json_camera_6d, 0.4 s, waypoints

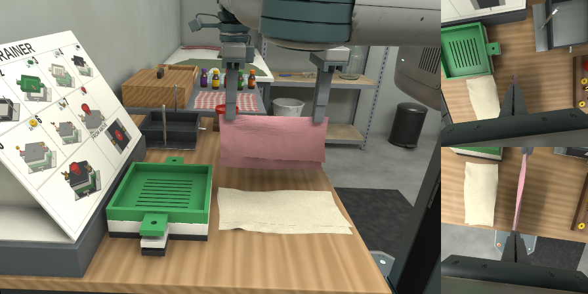R 230 -72 768, -3 91 42, 2 -42 91, 2. L 23 -79 768, -3 91 42, 2 -42 91, 2. Base. Camera 406, 3 -91 -42
{"right": {"position": [0.230, -0.072, 0.768], "rotation": [-0.999, -0.037, 0.006, 0.021, -0.419, 0.908], "gripper": 0.002}, "left": {"position": [0.023, -0.079, 0.768], "rotation": [-0.999, -0.039, 0.004, 0.020, -0.417, 0.908], "gripper": 0.002}, "base": [0.000, 0.000, 0.000]}

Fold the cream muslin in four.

{"right": {"position": [0.230, -0.069, 0.773], "rotation": [-0.999, -0.037, 0.006, 0.021, -0.419, 0.908], "gripper": 0.000}, "left": {"position": [0.023, -0.075, 0.773], "rotation": [-0.999, -0.038, 0.004, 0.020, -0.418, 0.908], "gripper": 0.001}, "base": [0.000, 0.000, 0.000]}
